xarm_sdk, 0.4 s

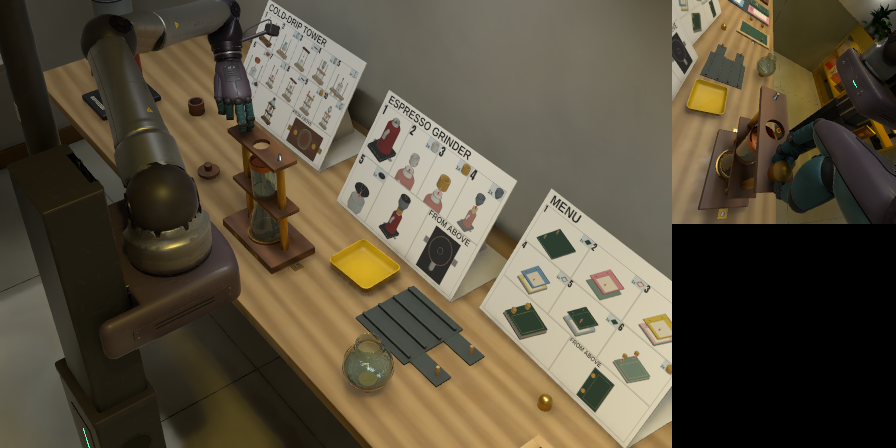R 416 356 287, 1 -1 -100, -41 -91 0, 16, tips 9 29 124, 25 59 125, 7 62 126, -10 43 56, -22 42 51. Base. Camera -359 -1049 1377, 44 61 -65, 81 -59 0
arm.set_servo_cartesian([416.0, 356.5, 287.0, 180.0, -0.6, -24.1])
arm.set_gripper_position(144)
arm.move_thumb(8.6, 29.0, 123.6)
arm.move_index(25.0, 59.0, 125.3)
arm.move_middle(7.5, 61.6, 125.7)
arm.move_ring(-10.0, 42.8, 56.3)
arm.move_little(-21.8, 41.6, 51.2)
base.move(0.0, 0.0, 0.0)

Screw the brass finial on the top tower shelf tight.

arm.set_servo_cartesian([416.1, 357.0, 287.2, 180.4, -0.2, -33.1])
arm.set_gripper_position(10)
arm.move_thumb(24.8, 54.9, 114.6)
arm.move_index(21.1, 46.2, 119.4)
arm.move_middle(5.5, 45.3, 118.5)
arm.move_ring(-10.1, 43.1, 56.2)
arm.move_little(-21.4, 41.6, 51.1)
base.move(0.1, 0.1, 0.0)
